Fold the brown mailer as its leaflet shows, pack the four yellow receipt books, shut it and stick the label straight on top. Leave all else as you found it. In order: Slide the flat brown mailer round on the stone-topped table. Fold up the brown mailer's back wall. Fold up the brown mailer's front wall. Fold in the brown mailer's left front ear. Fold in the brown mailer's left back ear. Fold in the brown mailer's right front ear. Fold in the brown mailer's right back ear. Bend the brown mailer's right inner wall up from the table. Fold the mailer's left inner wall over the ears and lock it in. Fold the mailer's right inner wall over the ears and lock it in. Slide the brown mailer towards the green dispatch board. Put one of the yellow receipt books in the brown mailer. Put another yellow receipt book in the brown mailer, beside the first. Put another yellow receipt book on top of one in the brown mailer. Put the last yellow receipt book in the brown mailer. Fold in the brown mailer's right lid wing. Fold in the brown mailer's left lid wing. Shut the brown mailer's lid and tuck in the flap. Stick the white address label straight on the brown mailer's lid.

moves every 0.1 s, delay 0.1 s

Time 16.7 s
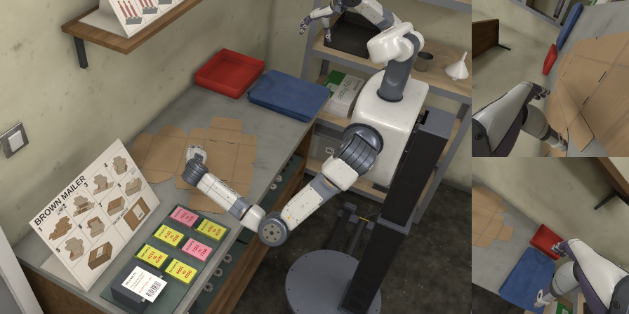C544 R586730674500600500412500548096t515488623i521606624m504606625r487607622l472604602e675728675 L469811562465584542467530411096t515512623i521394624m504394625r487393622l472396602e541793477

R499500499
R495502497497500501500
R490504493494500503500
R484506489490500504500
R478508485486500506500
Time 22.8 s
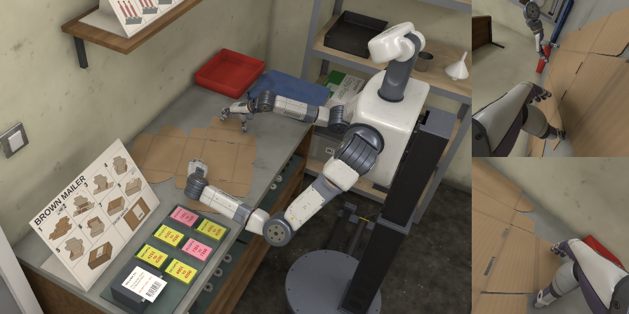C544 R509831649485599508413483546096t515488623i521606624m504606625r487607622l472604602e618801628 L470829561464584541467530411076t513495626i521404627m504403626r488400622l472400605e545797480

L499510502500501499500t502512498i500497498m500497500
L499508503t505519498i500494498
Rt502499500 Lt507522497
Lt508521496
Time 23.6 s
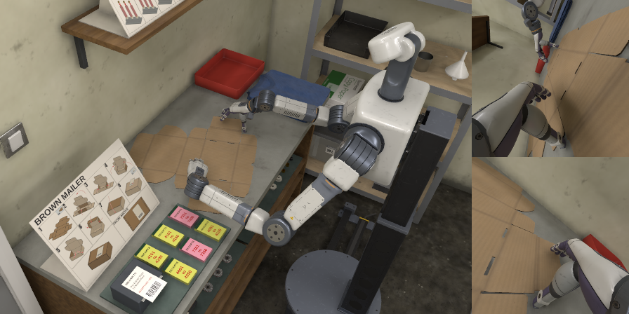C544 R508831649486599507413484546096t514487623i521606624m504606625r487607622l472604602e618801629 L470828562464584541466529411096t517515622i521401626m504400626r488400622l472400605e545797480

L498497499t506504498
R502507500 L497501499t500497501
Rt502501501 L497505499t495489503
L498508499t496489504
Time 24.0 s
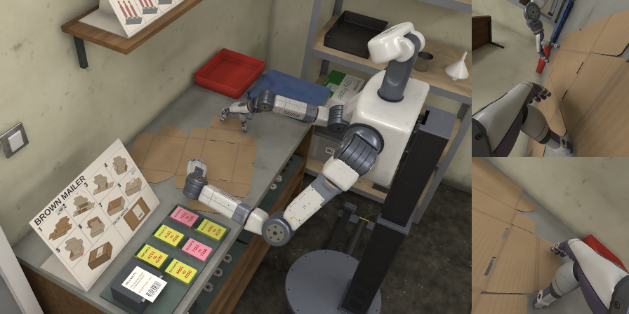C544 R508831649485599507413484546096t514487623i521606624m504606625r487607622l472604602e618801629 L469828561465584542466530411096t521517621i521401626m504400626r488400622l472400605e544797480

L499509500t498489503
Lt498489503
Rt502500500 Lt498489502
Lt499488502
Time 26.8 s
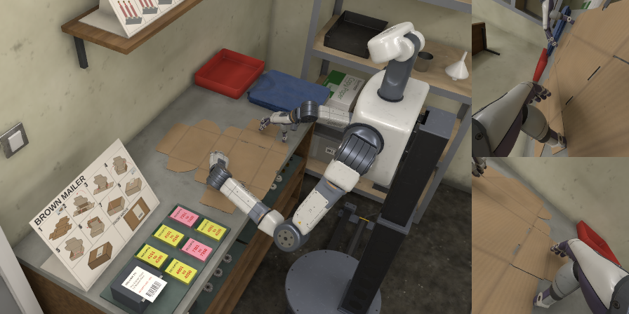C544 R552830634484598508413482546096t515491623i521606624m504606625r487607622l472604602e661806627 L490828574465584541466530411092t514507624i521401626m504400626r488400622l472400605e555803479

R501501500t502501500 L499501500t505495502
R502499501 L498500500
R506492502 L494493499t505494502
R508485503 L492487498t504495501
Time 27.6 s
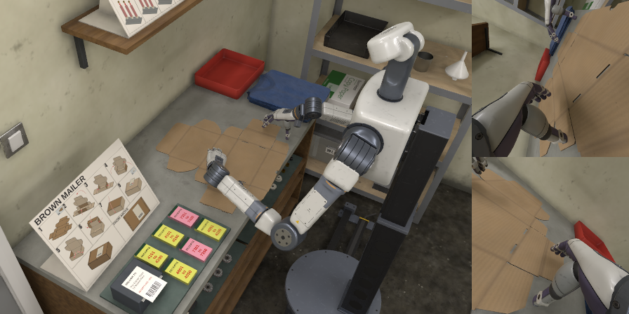C544 R555826635485598508413483546096t516488623i521606624m504606625r487607622l472604602e664805628 L487824573465584542466530411089t516504625i521401626m504400626r488400622l472400605e553802479

hold
R497500501500500499500t500502501i500498501m500497500r500498500l500498501 L511501505500500503500
R491501505501500496500 L532502515499501509500
R485501507502501495500t500503501m500499500r500496500l500497502 L551502524498502515500e534515498
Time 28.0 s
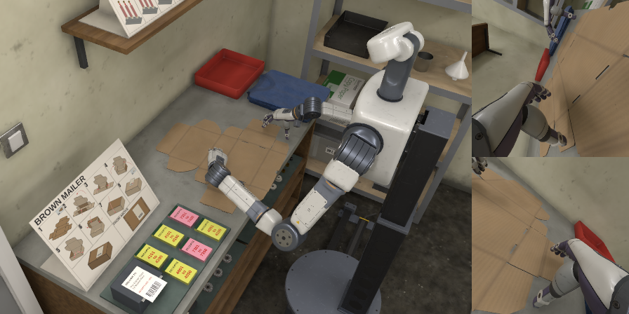C544 R554826635486599508413483546096t515489623i521605625m504605625r488605622l472603603e663805628 L490825574463583541465529411090t515506624i521401626m504400626r488400622l472400605e554802479

R483501508502501494500t500516503i500492502m500495500r500497500 L558502528498503517500e540516501
R483502508502501494500t500504501i500497501m500499500r500495500l500497502 L557502527498503517500e541515504
R483502509502500494500t500512502i500493501m500496500 L557503527498503517500e542514507
R483502508502500494500t500499499i500498499m500495500r500496500l500497501 L556504527499503517500e544512509
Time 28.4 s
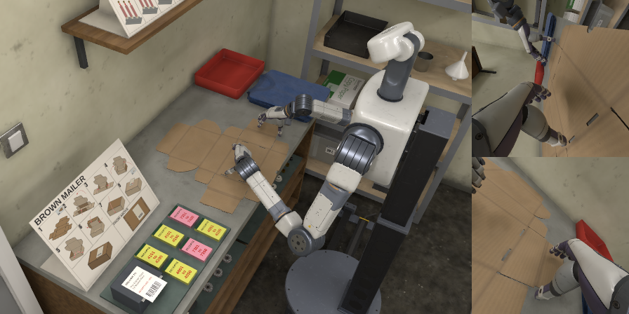C544 R547827639495599511412490547087t515498626i521599626m504601625r488600622l472600605e651805630 L514825585445572541456517412090t515506624i521401626m504400626r488400622l472400605e572809479

R483501508502501494500r500497500 L555506527499503517500e545510510
R483501508502501494500t500497498i500499499m500495500r500495500l500497501 L554509526498503516500e541506508
R483502508502501494500i500499500m500499500 L549513523498502515500e528503502
R483502509502500494500t500509501i500494501m500496500r500495500l500499501 L536515517499502511500e515500498
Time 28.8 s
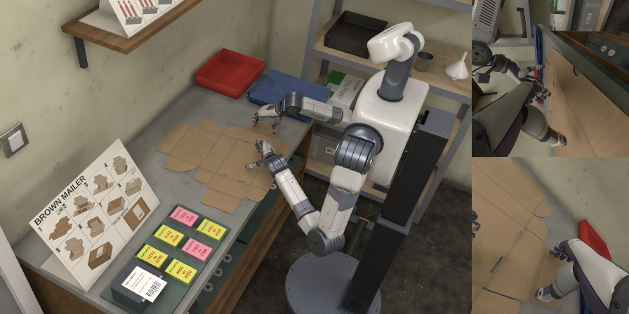C544 R541827643503599513412497548082t516499624i521595625m504595625r488595622l473593608e640805632 L534828595432559542451505413090t515506624i521401626m504400626r488400622l472400605e588812482

R483502508502500494500t499504500i500496500m500496500 L519518509e505500496
R483502508502500494500t499504500i500496500m500495500r500495500l500499501 L505518502
R483502508502501494500i500498499m500496500r500497500 L500519499
R483502508503501495500t500503500i500496500m500495500r500496500l500497501 L499517499
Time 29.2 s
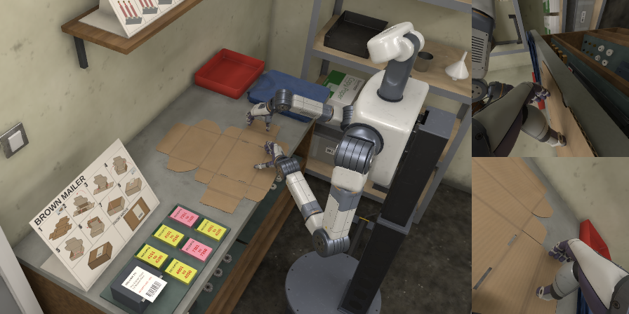C544 R535828646512598516412503548071t515504625i521590626m504590625r488589622l473591609e630803633 L540833597429555544449504414090t512506624i518400625m504400626r488400622l472400605e589812480

R482503508502501495500t500503500i500496500m500496500r500497500l499498501
R485503508502500495500t501508500i500496500m500498500l499499500 Lt506500501i506500501
Rt501517499i500491500m500496500 L497512500497500499500t508500501
Rt500502500i500498500m500498500 Lt510500501i508500501
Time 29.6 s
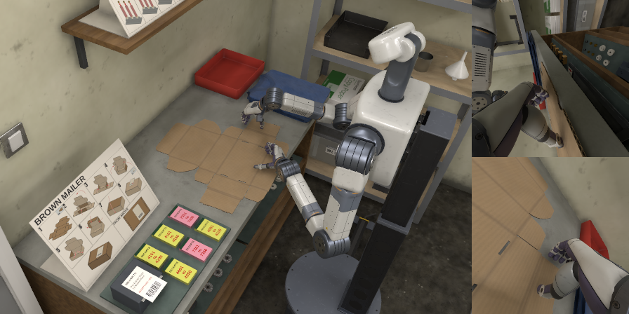C544 R531829649518597518413507549061t515510625i521585625m504587625r488587622l472588610e624801633 L540834597429554545449505414090t509506624i515401625m504400626r488400622l472400605e589812480

R499501502t499494500i500502500m499500500 Lt509500501i507499500
Rm500501500 Lt507495502i506501501m500501500
Rm500501500 Lt506491502i505504501m500502500
R495501502 L497510500t506486503i505506502m501503500
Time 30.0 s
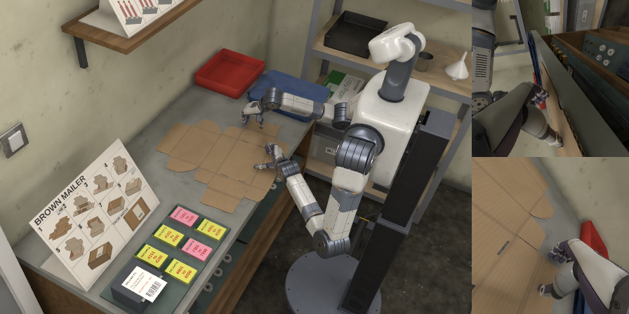C544 R530828649518597518413507548062t515508625i521585625m504586625r488587622l472588609e623801633 L540834597429554545449505414089t509505624i516401626m503401626r488400622l472400605e589812480

R478502504499495500500 L496503501t506485503i505507502m501503500
R462502506499491500500 L496494501t507488502
R467501506500492500500 L493492502497499499500t506494501i505506501
L490493502498497500500t503500500e496501507
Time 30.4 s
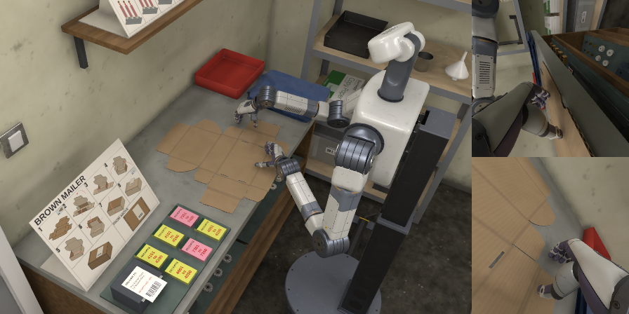C544 R521829651517597519410507542063t514508625i521586625m504586625r488587622l472588609e618798634 L540832597429556544449503414074t513492627i519403627m504404626r488400622l472400605e589812480

L487496505499494500500t501504499i501501500e496501511
L486499507500492500500t500514498i500494499m500497500e497501514
L489505507500494500500t500513498e496501510
L494512503e496500502
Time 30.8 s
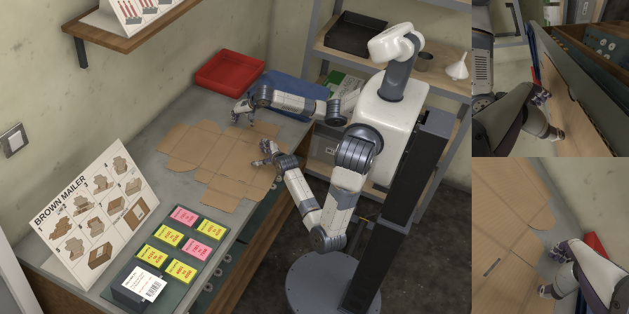C544 R520829651516597520409507540063t514508625i521586625m504586625r488587622l472588609e615797634 L534831599426556537457503410086t515503625i521402626m504402626r488400622l472400605e587812485

R499501500 L499515500e497500497
L500518498e499499497
L499517499i503500500e500500499
Lt506501500i506500500
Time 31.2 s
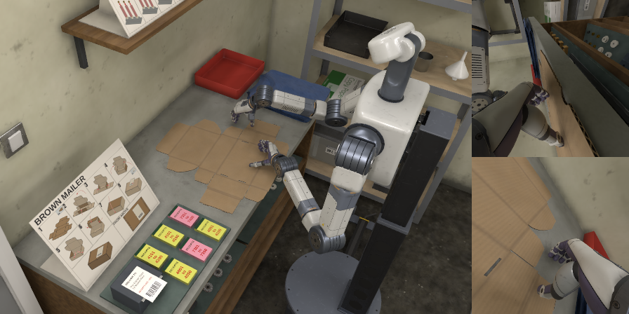C544 R520828651516597520409507540063t514508625i521586625m504586625r488587622l472588609e615797634 L534833599425555538457504410089t509505624i515401625m504401626r488400622l472400605e586812484

L498513500497500499500t508501500i508500500
Lt510501500i509500500
L498513499t511500500i510500500
Lt512500501i511500501
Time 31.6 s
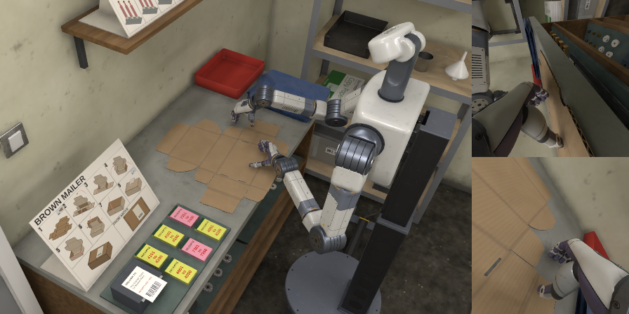C544 R520829651516597520409507540063t514508625i521586625m504586625r488587622l472588609e615797634 L534833600425554538457505410090t509506624i515401624m503401626r488400622l472400605e587812484

Lt513500501
R497503502 Lt514500501i511501501
Lt514500500i511501501
Lt515500500i512501501
Lt515500500i511501501
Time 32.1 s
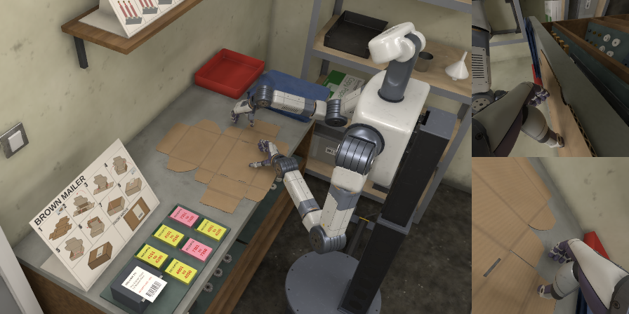C544 R520829651516597520409507540063t514508625i521586625m504586625r488587622l472588609e615797634 L534833600425554538457505410091t511506624i518400625m504401626r488400622l472400605e587812484

Lt516500501
Lt516499501i511501501
R498504502 Li512501501
R498510501 Lt517499500i512501500
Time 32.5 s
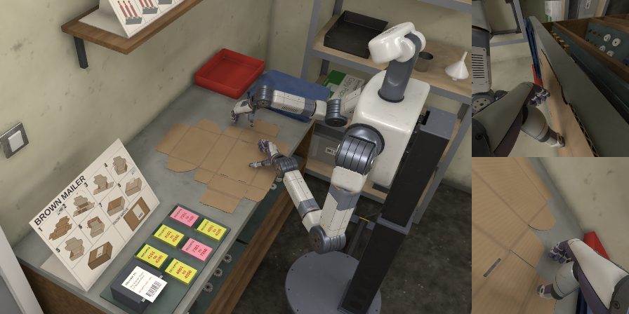C544 R520829651516597520409507540063t514508625i521586625m504586625r488587622l472588609e615797634 L534833600425554539457505410090t512506624i518401626m504401626r488400622l472400605e586812484

R498514499499500500500 Li513501500
R497510495 Lt517499500
R496506494496500501500 Lt517499500i513501500
R496505495488500504500 Lt517499500
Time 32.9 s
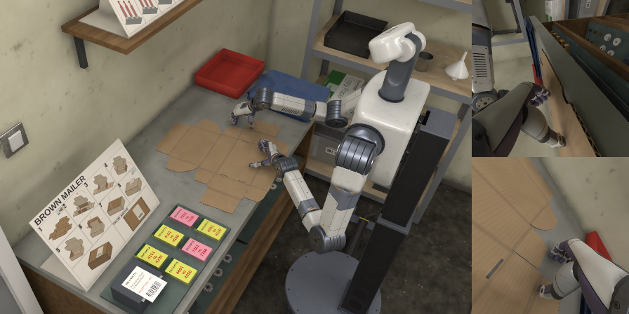C544 R519831650514597518409506541063t514508625i519585625m504586625r488587622l472588609e615798633 L534832600425553539457505410091t514506624i520401625m504401626r488400622l472400605e586812484

R498504500479500507500i502501500
R500504504473499509500
R501502506470499510500i503501500 Lt517499500
R501500507470500511500 Li512502500
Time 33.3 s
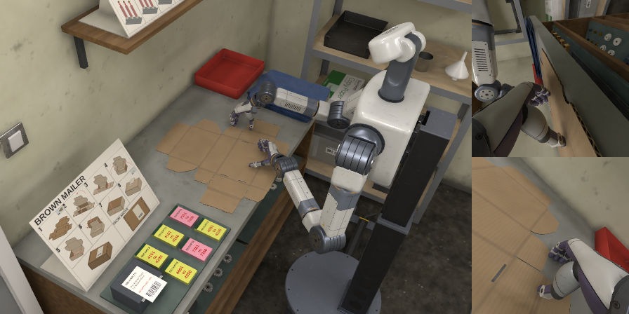C544 R519831649501599488408506538064t514507625i521586625m504585625r488587622l472588609e620799634 L534832600425553538458505410091t514506624i521400625m504401626r488400622l472400605e587812484

R501498505469500511500 Lt518498500
R500496503469500511500
R499495501468499511500
R498493499468499511500i502499501
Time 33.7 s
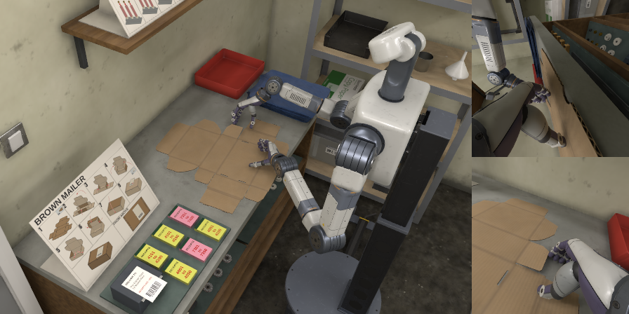C544 R519829650486586451407506536064t514507625i520587625m504586625r488587622l472588609e623800635 L534832600425553539457505410091t514507624i521401625m504401626r488400622l472400605e586812484

R496492496469499512500
R496495495480499508500 Lt518497501i512501501
hold
R497502497498499500500 Lt518496501
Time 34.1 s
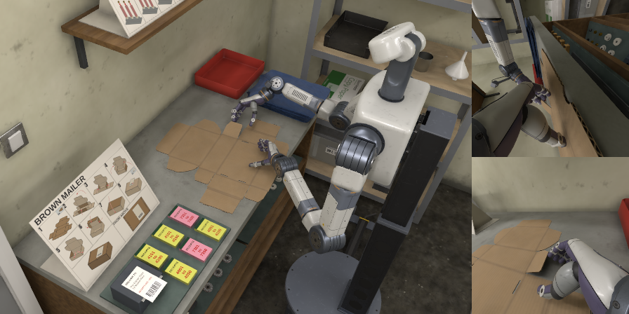C544 R518825648476567430406504535064t514507625i521586626m504586625r488587622l472588609e622800634 L534832600425553539457505410091t515506624i521401625m504401626r488400622l472400605e586812484

Lt518497500
R498502501500500500500 L498501501500500500500
Ri501500500
hold
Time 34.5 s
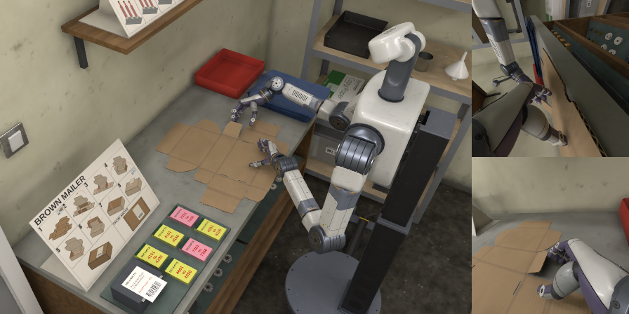C544 R518825649476567430407503536063t514507625i522585626m504586625r488587622l472588609e622800633 L533831600424552539458506410091t520506625i526401626m504401626r488400622l472400605e586812484

Lt511496500i506501500
Ri500501500 Lt509496500i505501500
R499500499499499500500i500501499 L502512499498500498500t507496500i504501500
R499499496494499501500i499501499 L503523498495500496500t506496500i502501500
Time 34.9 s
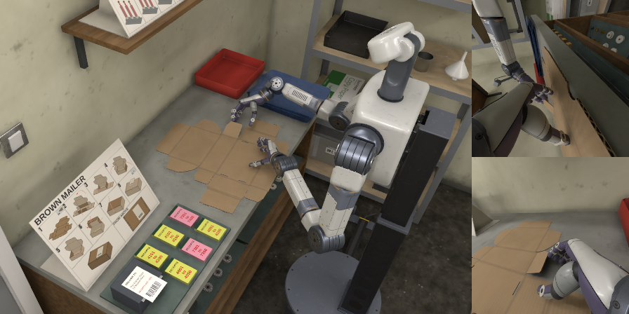C544 R518825648476566429406504535063t514507625i522585626m504586625r488587622l472588609e622800633 L533830600424552539457506410091t522507624i528401626m504401626r488400622l472400605e586812484

R498498494490499503500 L504531496493500496500t505496501i502501500
R498498494488499504500i499500500 L503530497493500496500t507495501i503500500
R496499493488499504500 L501527498t510496501i505501500
R493501487488499503500 Li508501500
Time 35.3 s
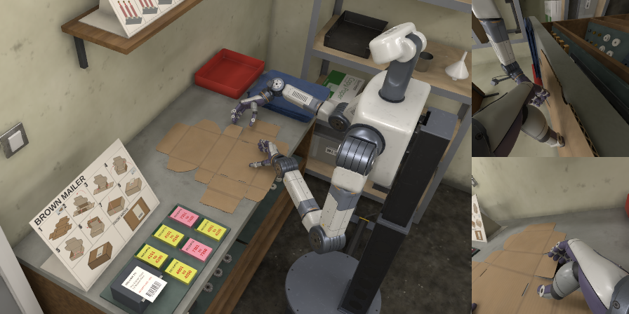C544 R518823645474556422406503534064t514507625i521586625m504586625r488587622l472588609e621800632 L534833600425554538457505410090t511506624i517400625m504401626r488400622l472400605e586812484

R491502484489499503500e497503493 Lt516496501i509501500
R493502489493500502500e499502497 Lt518496501
Lt519496501i511501501
R496503499 Lt520496501i512501501
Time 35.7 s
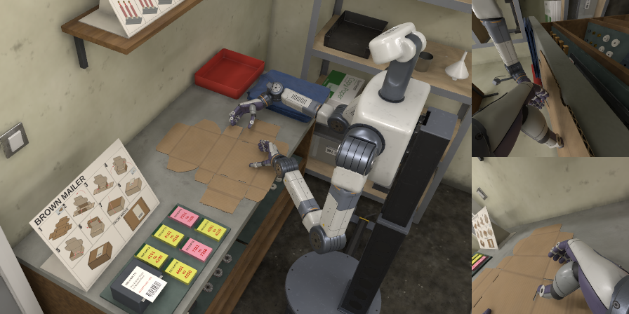C544 R516822641472546416406503533064t514507625i521586625m504586625r488587622l471589609e620801630 L534833600425554538458505410091t509506624i516401624m504401626r488400622l472400605e586812484

R496503499l502500500 Lt521495501i513501501
Lt522495501i514501501
Lt523495501
R499503508500499499500l502500500 Lt524495501i515502501
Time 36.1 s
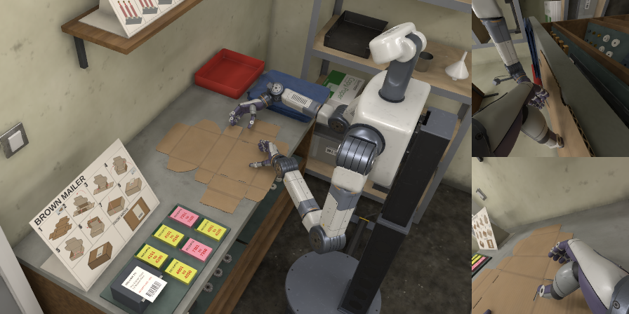C544 R516822641471546416406503534064t514507625i521586625m504586625r488587622l472589609e621802630 L534833600425554538457505410091t510506624i516401625m504401626r488400622l472400605e586812484

R504502520501498499500 Lt524494501i515502501
R508501530503499498500 Lt525494501i515502501
R509500534506500497500 Li516503501
R506501526513500495500l499500500 Li516503501
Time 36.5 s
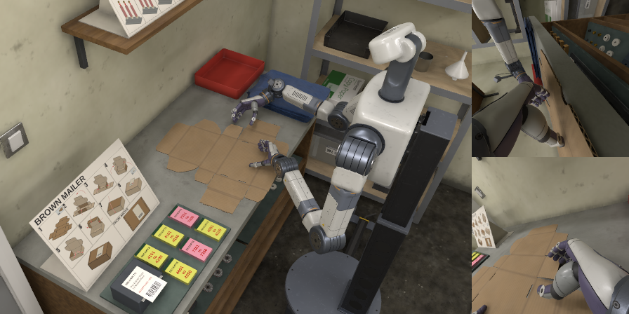C544 R519822647473549417406504533064t514507625i521586625m504586625r488587622l473589609e621800633 L534833600425554538458505410090t512506624i518400625m504401626r488400622l472400605e586812485

R501501513521499492500 Lt524494500i517503501
R498502503527499489500 Lt524494500
R496503498529500488500 Li517503501
R496505498529500489500 Lt524494500i518503500
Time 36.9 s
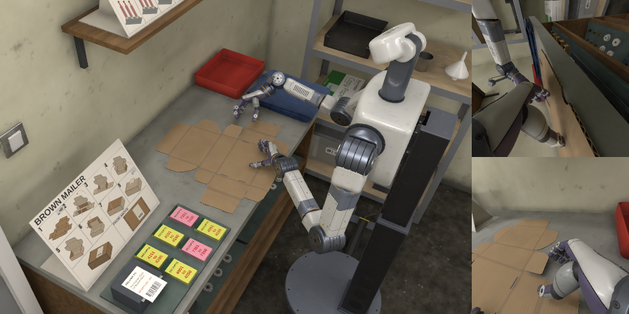C544 R521823652483577439406506534064t514507625i521586625m504586625r488587622l472589609e624797639 L534833600425554538457505410090t513506624i519400626m504401626r488400622l472400605e586812484

R495506497529500489500
R495506497529500489500 Lt525494500
R495506496528500489500 Li518504500
R495508495528500489500
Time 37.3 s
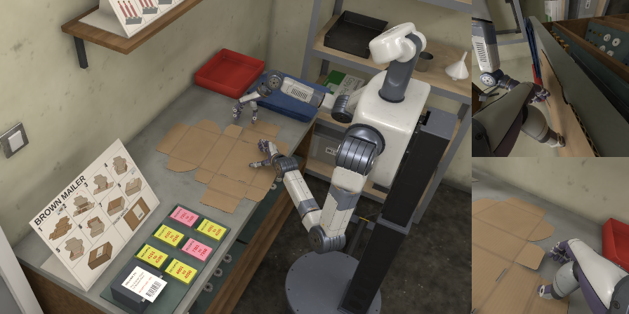C544 R521825651496596473407507537064t514507625i521586625m504586625r488587622l472589609e623796641 L534833600425554538457505410091t513506624i519400625m504401626r488400622l472400605e586812485

R495508495529500489500 Lt525493500
R495509495529500489500
R495508496528500489500 Li518504501
R495507497521499491500 Lt525493500
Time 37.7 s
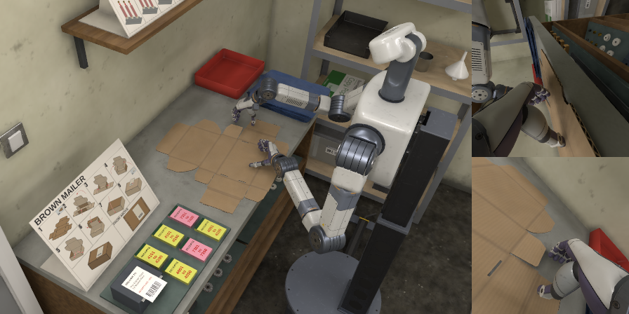C544 R520827650510599506408507539064t514507625i521586625m504586625r488587622l472589609e619795639 L534833600425554538458505410091t513506624i519400625m504401626r488400622l472400605e586812485

hold
hold
R498503503500500500500 Lt526493500
hold
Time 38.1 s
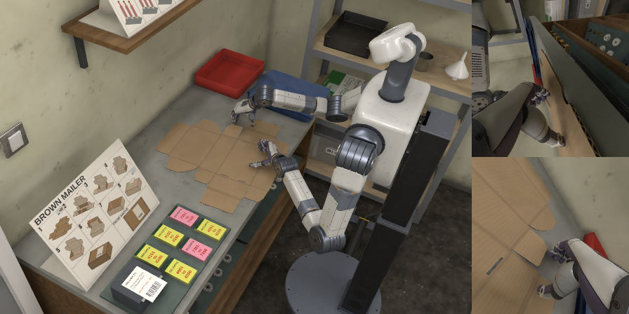C544 R520828650516597520408507540064t514507625i521586625m504586625r488587622l472589609e615795638 L534833600425554538458505410091t513506624i519400625m504401626r488400622l472400605e586812484

hold
R497510503499500499500 Li518504500
R497516503
R496516500 Li517505500
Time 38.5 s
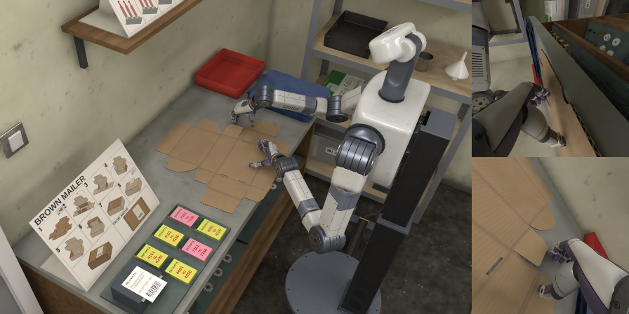C544 R520830650516597520408507540064t514507625i521586625m504586625r488587622l472589609e616795637 L534832600425553538457505410091t514506624i520400625m504401626r488400622l472400605e586812485

R495510497
R494506494498500500500 Lt526492500i517505501
R494506493495500501500
R496506497486500504500i502501501
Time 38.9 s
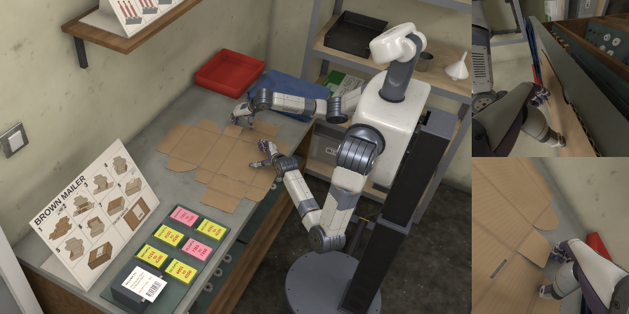C544 R519831648515597518409506540063t514507625i519585625m504586625r488587622l472589609e615796636 L534832600425553538457505410091t514506624i520400625m504401626r488400622l472400605e586812485

R498506502477500507500
R500504505471499509500i503502501
R500503505470499510500
R499501505470499510500i504501500 Lt526491501
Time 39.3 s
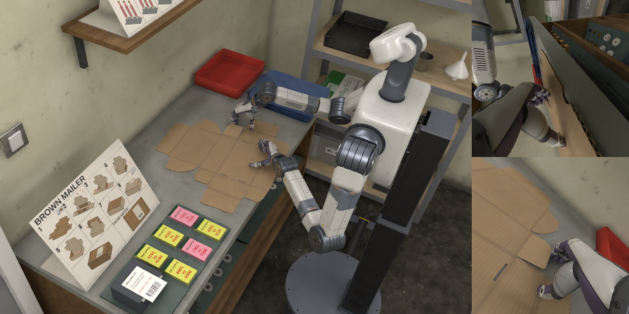C544 R519831648502599486408507538064t514507625i520586626m504586625r488587622l472589609e621797638 L534832600425553538457505410091t514506624i520401625m504401626r488400622l472400605e586812484

R499500504470500510500
R498498504470500510500
R498496503470500511500 Lt525491500
R497495502470500511500 Lt523491500
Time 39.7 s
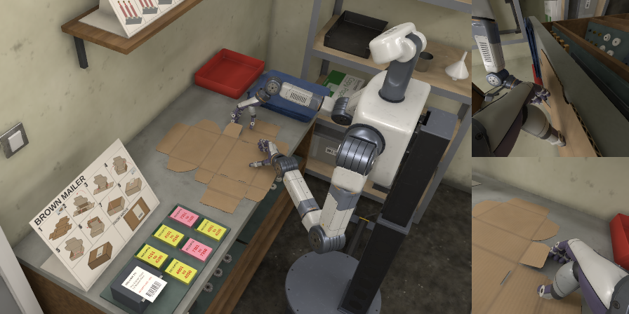C544 R519829648487586450407506535064t514507625i523587626m504586625r488586621l472589609e624798638 L534832600425553538457505410090t514506625i520400625m504401626r488400622l472400605e586812485

R496493500470500511500i499500500
R495492497470500511500
R494492493472500510500 Lt522491501
R492496487478500508500
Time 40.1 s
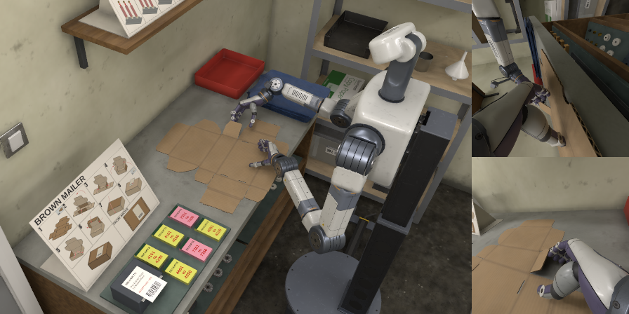C544 R517824645475557422406504533064t514507625i522587626m504586625r488587622l472589609e623799635 L534832600425553538458505410090t514506624i520400625m504401626r488400622l472400605e586812485

R491500484486500505500
R493503488493500502500i500499500
R495503495497500501500
R497503500499500500500i499499500 Lt521491501i517506501
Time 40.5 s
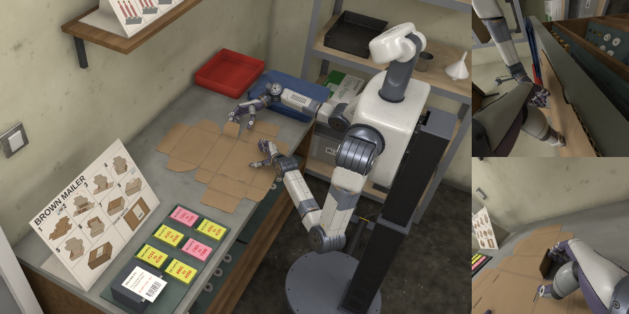C544 R515823640472546415406503533064t514507625i522586626m504586625r488587622l472589609e621801631 L534832600425553538458505410090t514506625i520400625m504401626r488400622l472400605e586812485

Lt521491500
hold
hold
R497504503 Lt521491501
